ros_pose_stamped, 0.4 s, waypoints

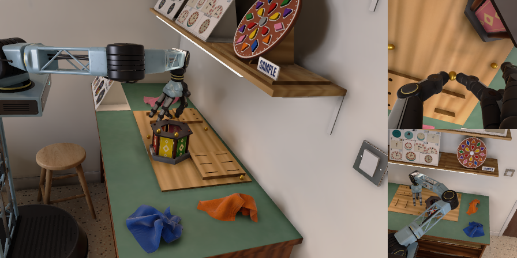R 730 74 114, 0 0 -100, -95 -32 0, 13, tips 0 -19 176, 30 102 173, 0 17 178, -30 108 170. Base. Camera 356 -1284 748, 30 84 -45, 95 -28 12
pose: {position: {x: 0.7295, y: 0.0737, z: 0.1136}, orientation: {x: -0.813, y: 0.582, z: -0.002, w: 0.001}}
gripper: {position: 0.0132}
thumb: {thumb_x: 0.0000, thumb_y: -0.0191, thumb_z: 0.1758}
index: {index_x: 0.0303, index_y: 0.1019, index_z: 0.1732}
middle: {middle_x: 0.0000, middle_y: 0.0174, middle_z: 0.1779}
ring: {ring_x: -0.0303, ring_y: 0.1084, ring_z: 0.1698}
base: {forward: 0.0000, left: 0.0000, turn_left: 0.000}

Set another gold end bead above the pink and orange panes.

pose: {position: {x: 0.6842, y: 0.0008, z: 0.1652}, orientation: {x: -0.711, y: 0.704, z: 0.001, w: -0.003}}
gripper: {position: 0.0000}
thumb: {thumb_x: 0.0000, thumb_y: -0.0105, thumb_z: 0.1724}
index: {index_x: 0.0303, index_y: 0.0961, index_z: 0.1756}
middle: {middle_x: 0.0000, middle_y: 0.0042, middle_z: 0.1724}
ring: {ring_x: -0.0303, ring_y: 0.1036, ring_z: 0.1724}
